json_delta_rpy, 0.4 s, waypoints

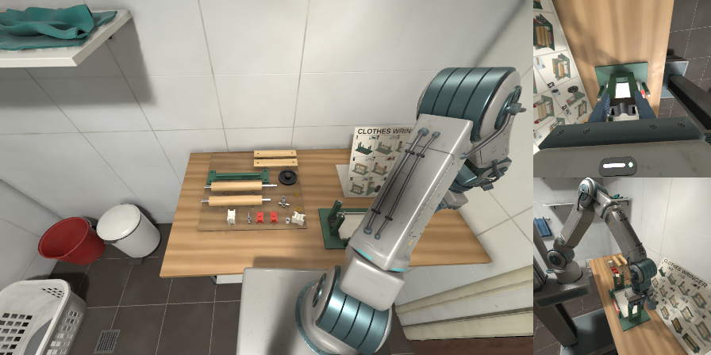R 379 -363 946, -1 16 -99, -100 -3 0, 45. Base. Camera -1 152 1567, 62 1 -78, 2 -100 0

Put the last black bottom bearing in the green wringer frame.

{"arm": {"position": {"x": 0.0, "y": 0.2, "z": -54.1}, "grip": 0.32}}
